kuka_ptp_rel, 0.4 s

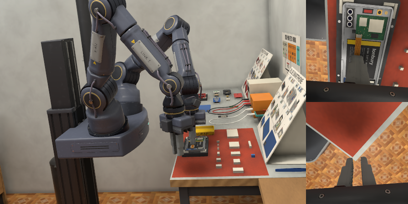R joints 12 19 -13 121 -25 35 -48, 350 -344 870, 0 0 -100, 70 -71 0, 14. L joints -26 62 19 96 -47 47 -13, 381 -93 813, 0 0 -100, 100 0 0, 0. Torso joints 506. Base. Camera 486 -1441 1286, -18 96 -22, 98 16 -10

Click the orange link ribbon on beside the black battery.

L: PTP_REL {A1 -0.02, A2 -0.92, A3 0.48, A4 0.08, A5 0.58, A6 0.90, A7 -0.32}
L: GRIP(18.0)
